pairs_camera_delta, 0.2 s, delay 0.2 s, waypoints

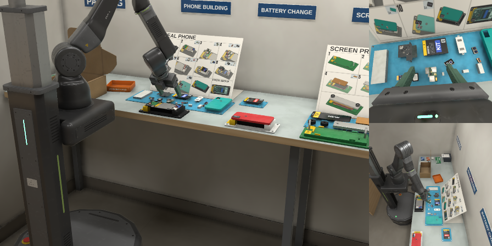R -64 -134 2016, 28 57 78, 89 16 -43, 82. Camera 646, 0 -93 -36

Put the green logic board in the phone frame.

position x=+0 y=+3 z=+3 rotation rx=+0.2 ry=-0.2 rz=-0.2 grip=-37
